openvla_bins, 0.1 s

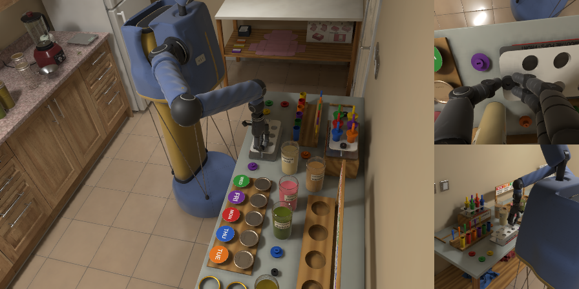R 228 9 1883, 17 74 66, 42 -66 63, 18, tips 0 -21 176, 15 20 178, -15 21 178. Base. Camera 1397, -11 -73 -68

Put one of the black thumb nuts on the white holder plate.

128 128 128 129 131 130 6 128 128 128 128 128 128 128 128 128 128 128 128
